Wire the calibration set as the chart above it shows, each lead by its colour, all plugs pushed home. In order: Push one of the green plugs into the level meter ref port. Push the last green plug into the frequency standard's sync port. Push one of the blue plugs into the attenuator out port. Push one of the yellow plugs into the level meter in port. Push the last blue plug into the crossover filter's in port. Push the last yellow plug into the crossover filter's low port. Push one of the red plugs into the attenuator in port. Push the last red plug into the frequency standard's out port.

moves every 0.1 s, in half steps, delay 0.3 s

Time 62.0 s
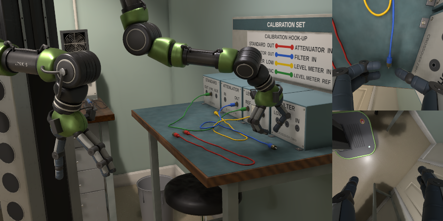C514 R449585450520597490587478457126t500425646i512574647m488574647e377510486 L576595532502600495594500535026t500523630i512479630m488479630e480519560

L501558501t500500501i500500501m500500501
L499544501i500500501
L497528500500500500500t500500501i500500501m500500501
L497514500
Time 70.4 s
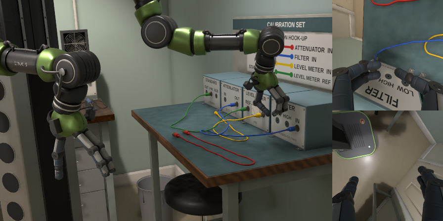C514 R449585450520597490587478457126t500425646i512574647m488574647e377510486 L578582544521596482451526583025t500522629i512479631m488479631e491515560

L444500642500452500500
L444500642500452500500
L444500642500452500500
L444500639500452500500
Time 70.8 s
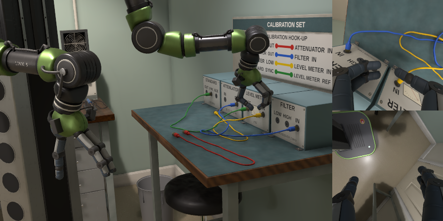C514 R449585451520597490587478457126t500425646i512574647m488574647e377510486 L570582565524596487432527568025t500522629i512479631m488479631e483518567

L444502639500452500500
L444502639500454500500
L444502639500454500500
L444502639500452500500
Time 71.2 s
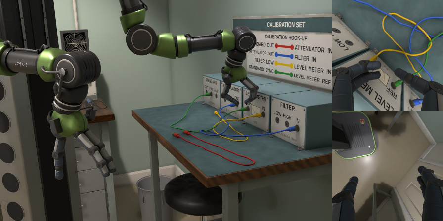C514 R449585451520597490587478457126t500425646i512574647m488574647e377510486 L563582587527596492417527548025t500522629i512479631m488479631e477520571

L444502639500452500500
L445504637501452501500
L448512632501452501500
L452524625501452501500
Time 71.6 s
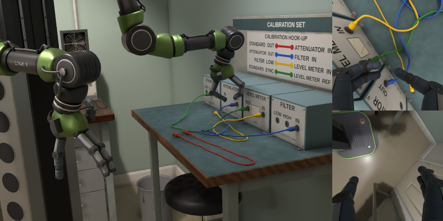C514 R449585451520597490587478457126t500425646i512574647m488574647e377510486 L555583609528596499408528526025t500522629i512479631m488479631e475520575

L458538613500454500500
L464548602500456500500
L471552584500462500500
L478546568500468500500
